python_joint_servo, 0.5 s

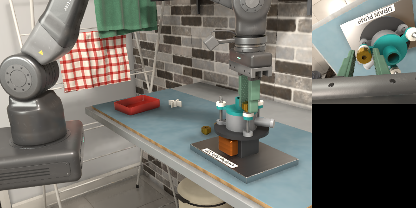R joints 19 42 73 0 65 158, 567 -243 167, 0 0 -100, -6 100 0, 33. Torso joints 433. Camera 257 -953 408, 13 95 -29, 99 -16 -6
arm.servo_j([0.330, 0.732, 1.271, -0.002, 1.138, 2.755])
arm.gripper.move(0.033)
torso.move(0.433)

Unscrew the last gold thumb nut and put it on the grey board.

arm.servo_j([0.329, 0.731, 1.272, -0.002, 1.138, 2.773])
arm.gripper.move(0.000)
